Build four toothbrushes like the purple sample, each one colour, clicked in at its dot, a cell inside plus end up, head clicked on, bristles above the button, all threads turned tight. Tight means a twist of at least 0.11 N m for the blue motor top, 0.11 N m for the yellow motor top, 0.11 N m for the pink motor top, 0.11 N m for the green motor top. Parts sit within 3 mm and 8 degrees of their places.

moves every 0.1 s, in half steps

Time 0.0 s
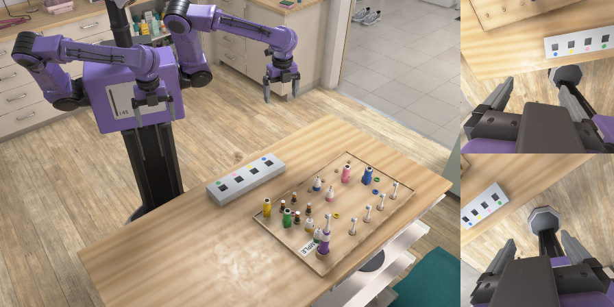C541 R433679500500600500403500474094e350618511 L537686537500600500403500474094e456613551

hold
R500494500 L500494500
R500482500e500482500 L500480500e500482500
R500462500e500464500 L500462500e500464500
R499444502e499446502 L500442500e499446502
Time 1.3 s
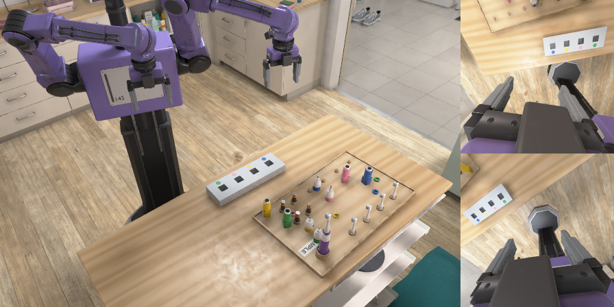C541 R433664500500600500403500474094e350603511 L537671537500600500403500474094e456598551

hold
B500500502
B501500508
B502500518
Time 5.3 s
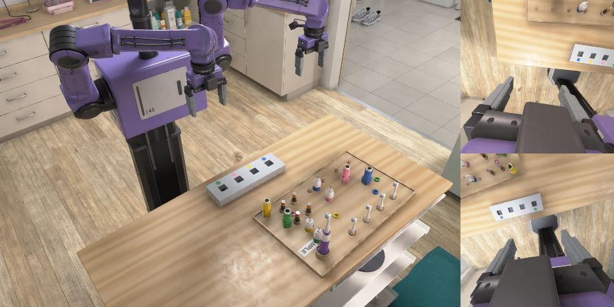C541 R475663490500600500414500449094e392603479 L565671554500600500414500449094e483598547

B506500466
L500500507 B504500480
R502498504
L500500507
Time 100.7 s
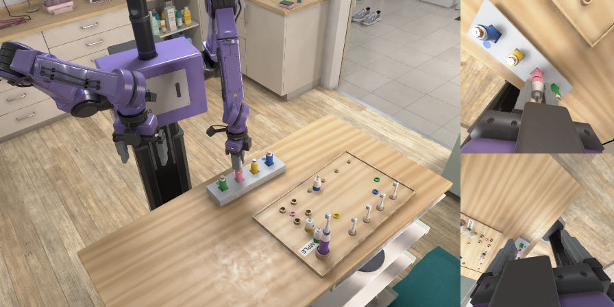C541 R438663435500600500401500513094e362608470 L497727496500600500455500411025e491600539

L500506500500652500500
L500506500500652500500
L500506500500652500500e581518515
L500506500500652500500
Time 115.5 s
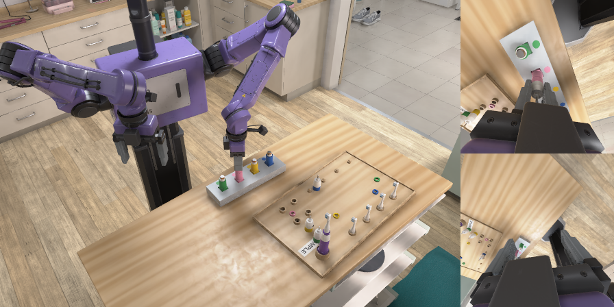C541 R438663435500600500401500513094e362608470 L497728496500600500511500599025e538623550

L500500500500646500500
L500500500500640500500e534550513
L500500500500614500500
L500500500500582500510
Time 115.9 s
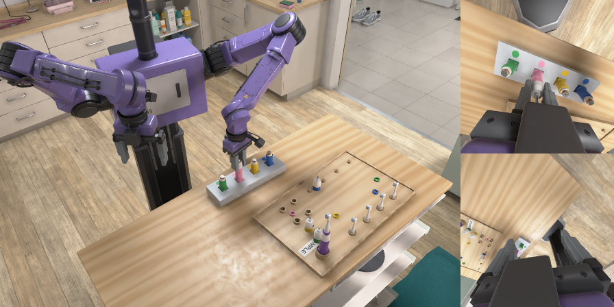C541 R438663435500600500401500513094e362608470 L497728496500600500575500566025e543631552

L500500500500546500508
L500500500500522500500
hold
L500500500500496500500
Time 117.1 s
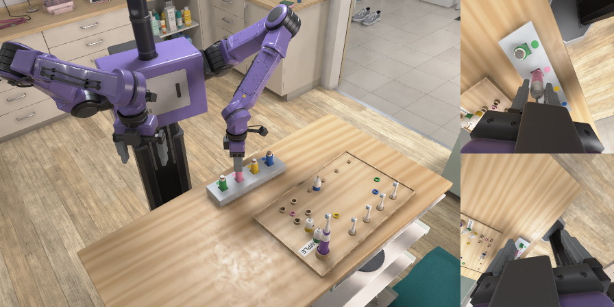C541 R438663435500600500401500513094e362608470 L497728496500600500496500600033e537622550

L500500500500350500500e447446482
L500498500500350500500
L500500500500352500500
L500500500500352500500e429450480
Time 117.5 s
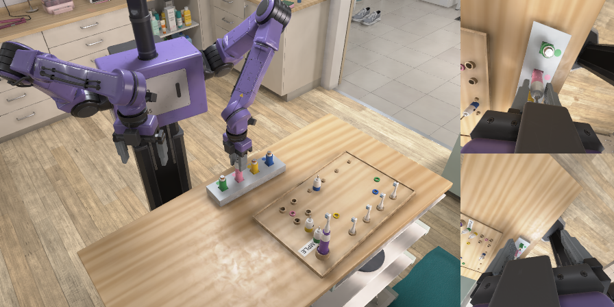C541 R438663435500600500401500513094e362608470 L497728496500600500426500568033e528613547

L500500500500352500500
L500498500500350500500
L500498500500350500500e422460480
L501498498500352500500
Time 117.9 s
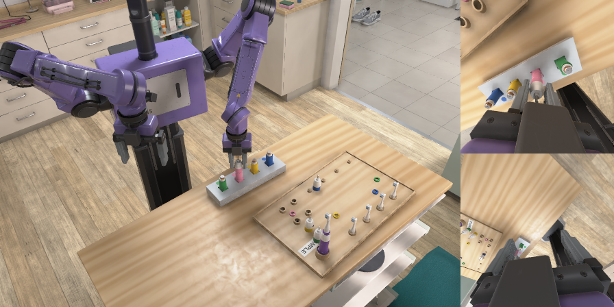C541 R438663435500600500401500513094e362608470 L497728496500600500400500496033e516606543

L501500498500352500500
L503500499500352500500
L500500500500352500500
L500500500500352500500e429484484
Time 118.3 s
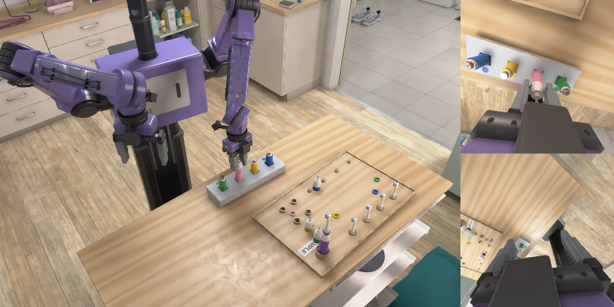C541 R438663435500600500401500513094e362608470 L497728496500600501432500427033e504602540

L500500500498352499500
L500500500498352499500
L500500500498352499500
L500498500499352502500
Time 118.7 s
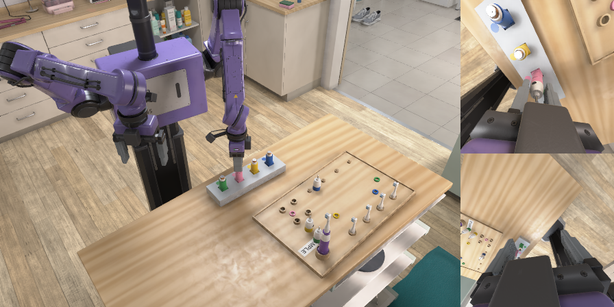C541 R438663435500600500401500513094e362608470 L497728496500600500503500400033e493600538

L500500500499352502500e441498488
L500498500499358502500
L502500501500394500500
hold
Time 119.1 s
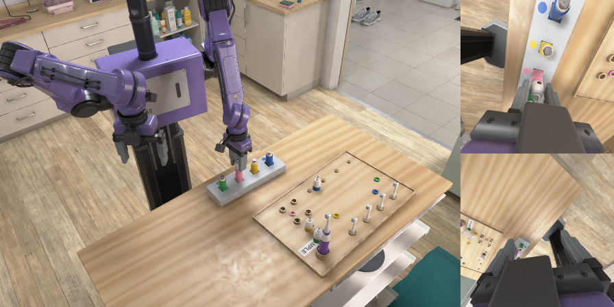C541 R438663435500600500401500513094e362608470 L497728496500600500570500429033e484600536

L500500500
L500500500500492500467
hold
hold
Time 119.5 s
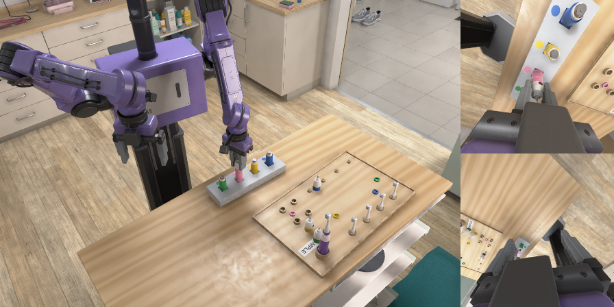C541 R438663435500600500401500513094e362608470 L497728496500600500578500437025e482600536

hold
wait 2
L500500500500544500500
L500500500500586500500
L500500500500624500500
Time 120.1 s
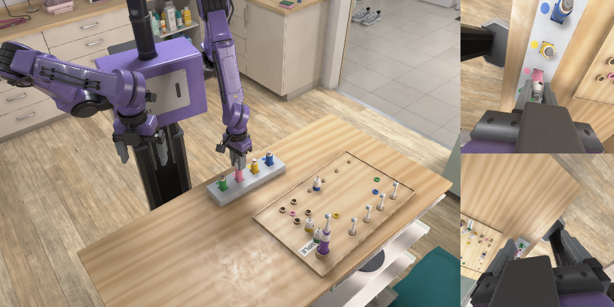C541 R437663435500600500401500513094e362608470 L497728496500600500561500421025e484600536

L500500500500638500500e568500514
L500500500500644500500
L500500500500646500500
L500500500500646500500
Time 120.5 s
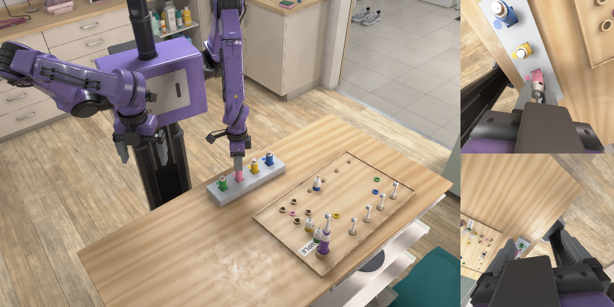C541 R438663435500600500401500513094e362608470 L497728496500600500490500400025e494600538

L500500500500646500500
L500500500500644500500
L500500500500644500500e579520518
L500500500500644500500
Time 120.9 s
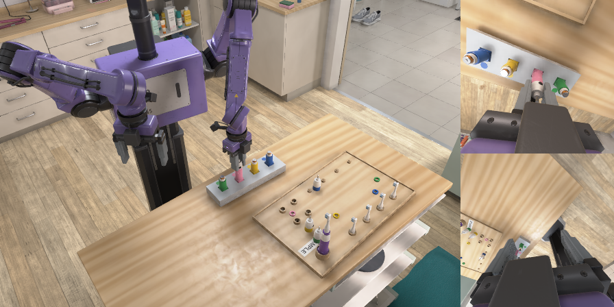C541 R438663435500600500401500513094e362608470 L497728496500600500424500435025e504602541

L500500500500646500500
L500500500500646500500
L500500500500646500500e584540522
L500500500500646500500
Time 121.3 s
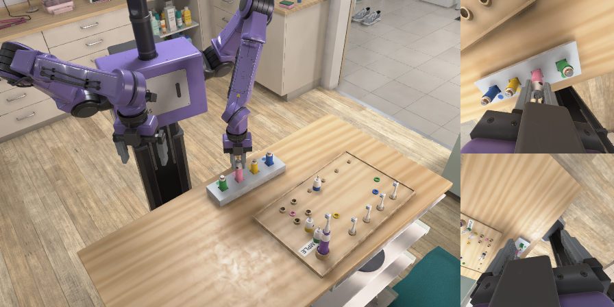C541 R438663435500600500401500513094e362608470 L497728496500600500400500506025e516606544

L500500500500644500500
L500500500500644500500e577552522
L500500500500644500500
L500500500500646500500
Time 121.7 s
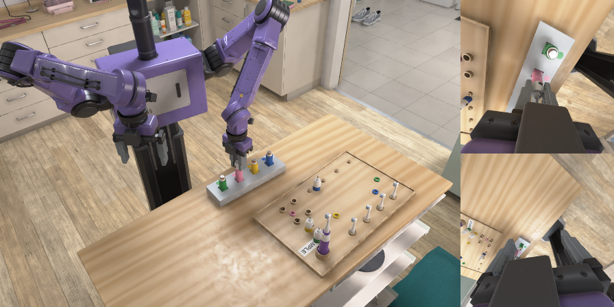C541 R438663435500600500401500513094e362608470 L497728496500600500432500573025e528614547

L500500500500646500500e562556519
L500500500498646499500
L500500500498646499500
L500500500498646499500e547554519
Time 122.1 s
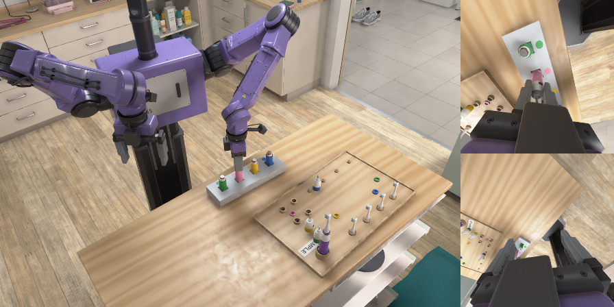C541 R438663435500600500401500513094e362608470 L497728496500600500502500600025e537622549

L500500500500646500500
L500500500500646500500
L501500498500640500500e531548511
L500500500498616499500
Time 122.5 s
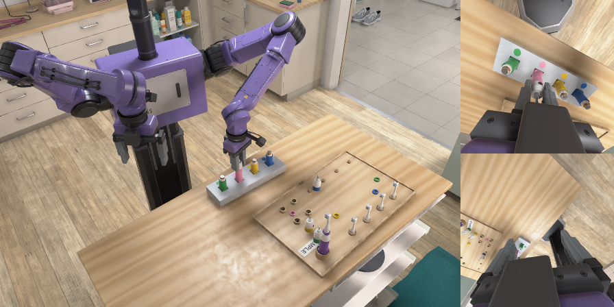C541 R438663435500600500401500513094e362608470 L497728496500600501569500572026e542629551

L500500500500584500500
L500500500500550500500
hold
hold
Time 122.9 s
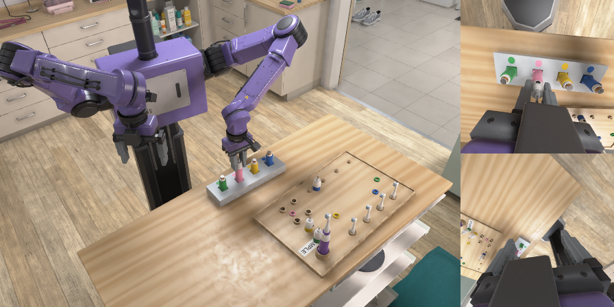C541 R438663435500600500401500513094e362608470 L497728496500600500586500551025e544632552

hold
hold
hold
L500500500500502500510
L500500500500502500508
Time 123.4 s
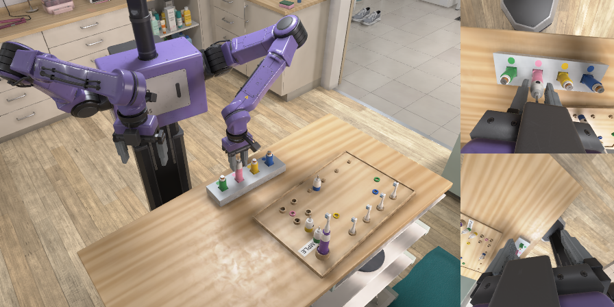C541 R438663435500600500401500513094e362608470 L497728496500600500587500550035e545632552

hold
hold
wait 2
L499500502500456500500
L499500502500412500500e486476496
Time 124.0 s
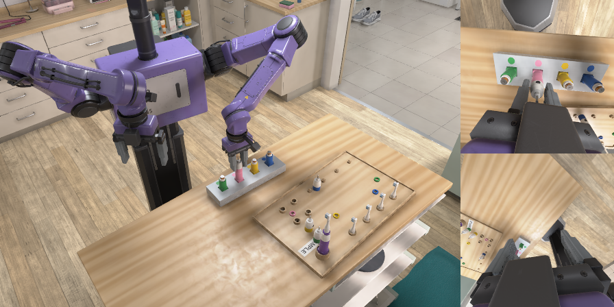C541 R438663435500600500401500513094e362608470 L497728496500600500585500552033e544632552

L499500502500372500500
L500496500500362500500
L500484500500394500500
L506466499500434500500
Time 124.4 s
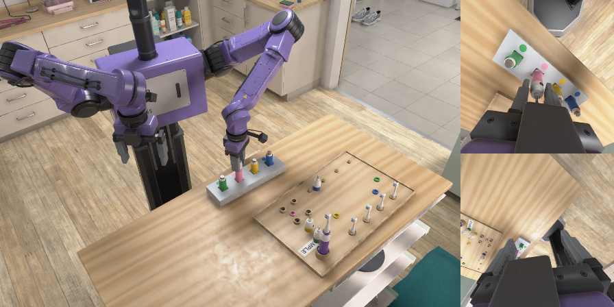C541 R438663435500600500401500513094e362608470 L497728496500600500536500593033e540626551

L521440497500466500500e499478542
L544422495500476500509e506484564
L575430492500470500500e513496571
L600454490500462500500e517506564
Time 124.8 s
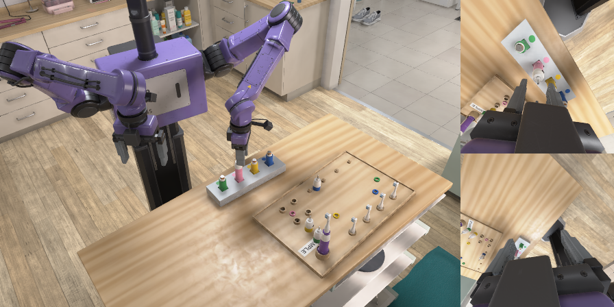C541 R438663435500600500401500513094e362608470 L502718495500600500519500598042e541623558

L619484487500454500500e519518551
L630502485500452500500e519522537
L633514484501450498500e518524527
L634516486501450498500
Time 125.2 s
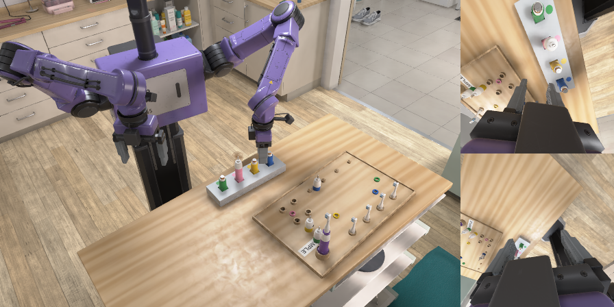C541 R438663435500600500401500513094e362608470 L520716493499600500495500600042e544626566

L634518486501450498500
L634520486501450498500
L634530486501450498500
L634540486500450500500
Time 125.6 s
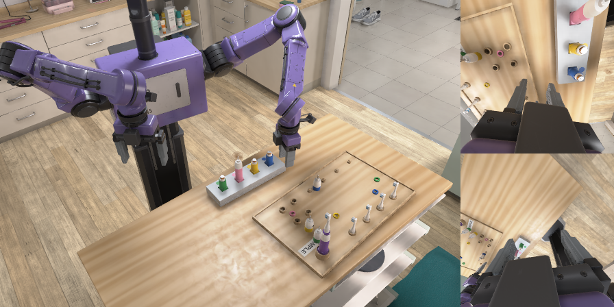C541 R438663435500600500401500513094e362608470 L540719490499600500469500595042e546629566

L631552486500452500500e515536474
L629556487499454497500e515540469
L608548490499460497500
L582532492499470497500
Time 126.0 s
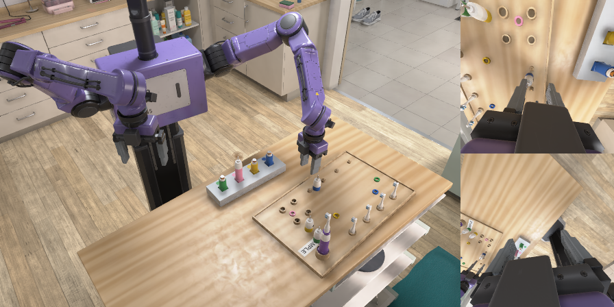C541 R438663435500600500401500513094e362608470 L559727488499600500446499584042e548635562

L549522494
L524518497498490499500
L508514498
hold
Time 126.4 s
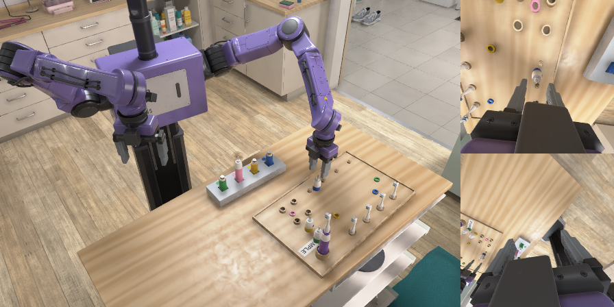C541 R438663435500600500401500513094e362608470 L565730487499600500440500580042e548637560

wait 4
L500500500
hold
hold
L500508500
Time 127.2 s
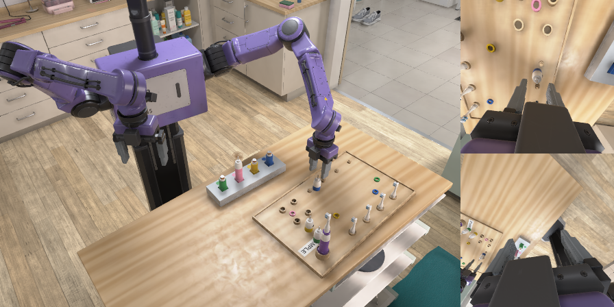C541 R438663435500600500401500513094e362608470 L566731487500600500439500579042e548637560

L500516500
L500534500
L500550500
L500562500
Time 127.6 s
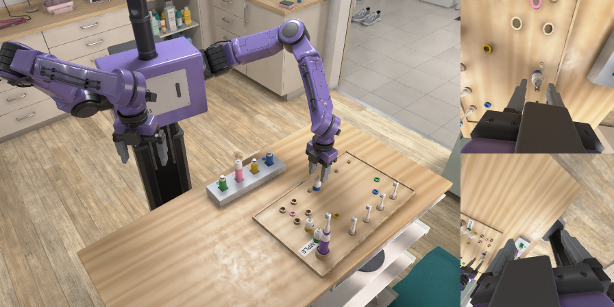C541 R438663435500600500401500513094e362608470 L566736487500600500439500579042e549638558

L500566500
L500556500
L500542500
hold
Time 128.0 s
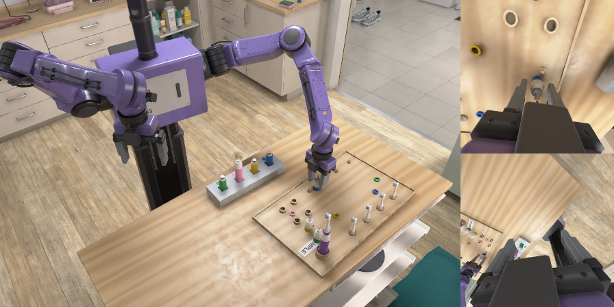C541 R438663435500600500401500513094e362608470 L566744487499600500439500579042e549642555

hold
hold
L499502502501500498460
L499500502501500498460
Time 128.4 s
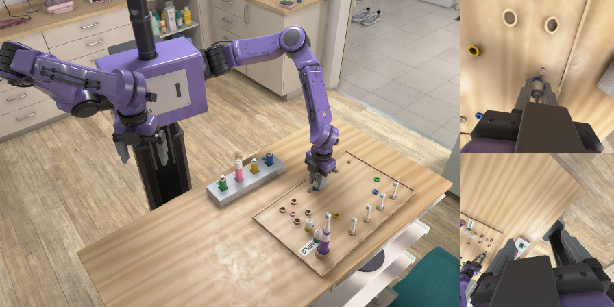C541 R438663435500600500401500513094e362608470 L566745487500600500439500579025e549642554

L500500500500500500474
L500500500
hold
hold
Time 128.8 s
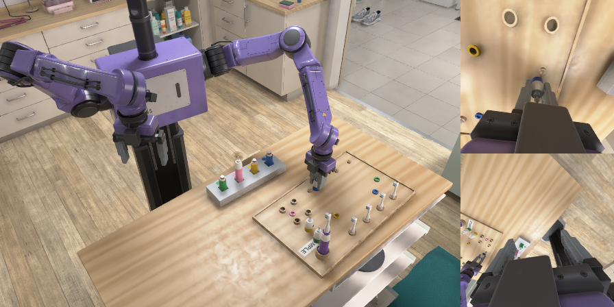C541 R438663435500600500401500513094e362608470 L566745487500600500439500579025e549642554

L492478512500502500500
L484456528e501476546
L468428556501506498500e500464584
L453416582500506500500
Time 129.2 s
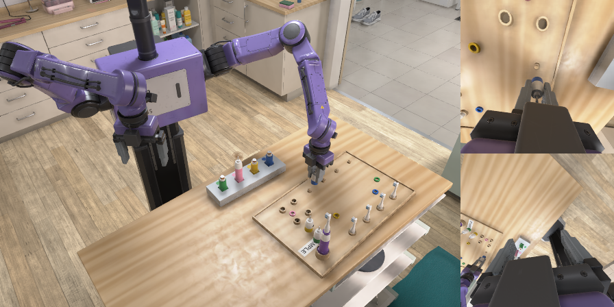C541 R438663435500600500401500513094e362608470 L563738491500600499441501580025e549640560

L441418600502508501500
L435428606502508501500
L426442595503510502500e484494622
L422452575502510501500e483496599
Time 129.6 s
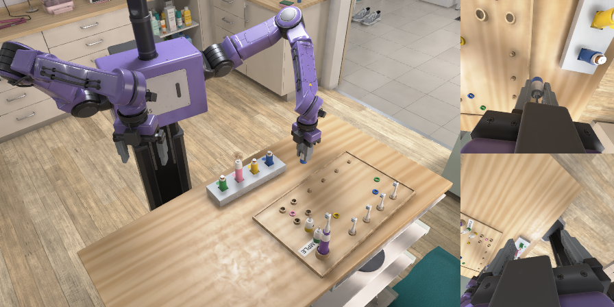C541 R438663435500600500401500513094e362608470 L554727507500600499444501583025e548636580

L424462553e481490564
L430468533502506501500e477466531
L435472522503506502500e451404480
L440474515e417350438
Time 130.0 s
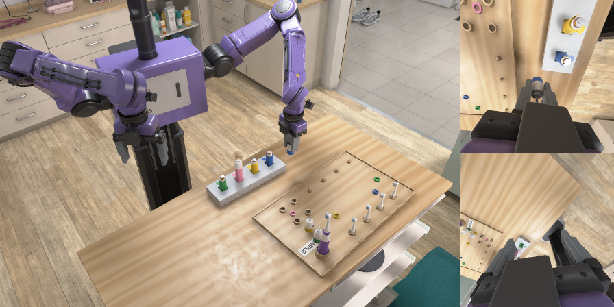C541 R438663435500600500401500513094e362608470 L544722512500600500447500585025e545632588

L435476515502504501500e376318401
L418478515500506500500e332318377
L412484516e315346370
L421498515498504499500e345398393
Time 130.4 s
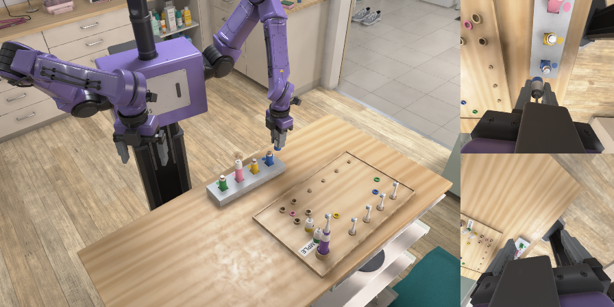C541 R438663435499600500401499513094e362608470 L531719515500600501450499587025e524604572

L443512513498502499500
L468520508
L487522506
hold
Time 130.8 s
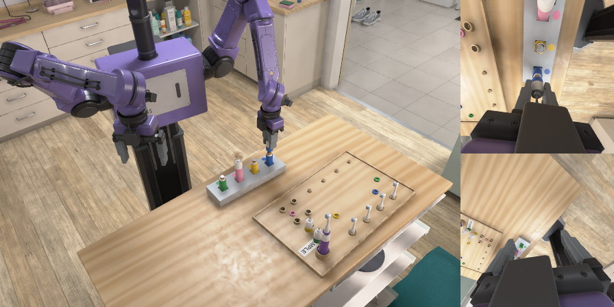C541 R438663435500600500401500513094e362608470 L526722516500600500450500587025e512598563

hold
hold
L498500499
hold
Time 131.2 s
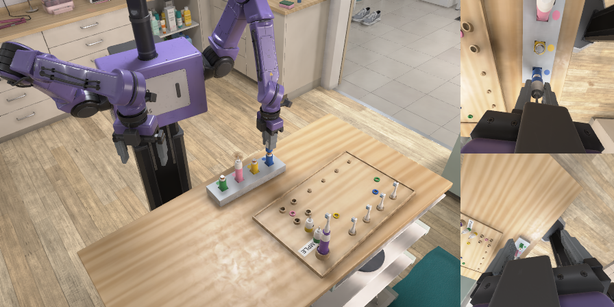C541 R437663435500600500401500513094e362608470 L526722516500600500451500587025e512598562

hold
hold
hold
hold
hold
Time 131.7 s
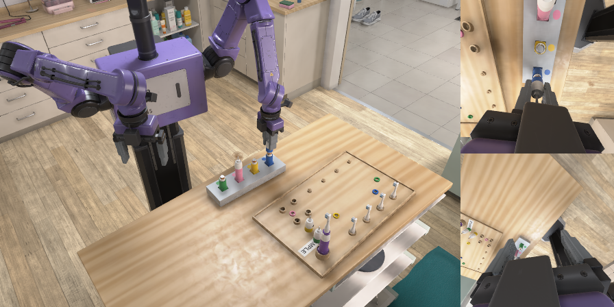C541 R438663435500600500401500513094e362608470 L526723516500600500451500587025e512598562

hold
L500502500
hold
L500506500
L500510500
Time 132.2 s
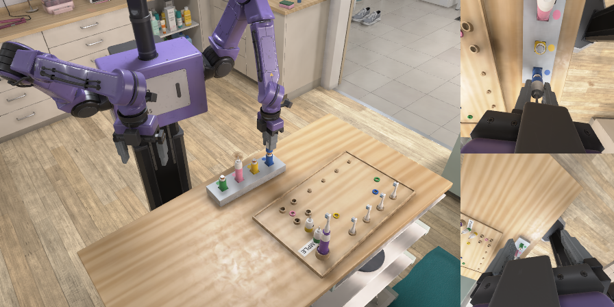C541 R438663435500600500401500513094e362608470 L526723516500600500451500587025e512599561

L500516500
L500520500
L500520500
L500518500
